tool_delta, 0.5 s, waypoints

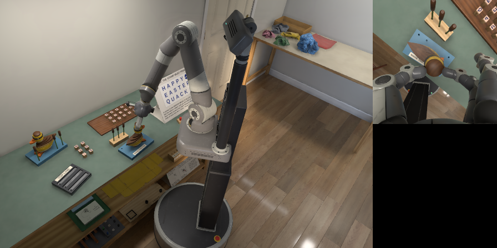R -196 1192 1303, -24 97 4, 4 -3 100, 31, tips 0 -29 158, 30 94 176, 0 25 160, -30 95 176. Base. Camera 2202, 6 67 74, 100 -8 0

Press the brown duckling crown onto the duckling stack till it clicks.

R499500504501500500485t500506497i500501499m500490496 B500500500
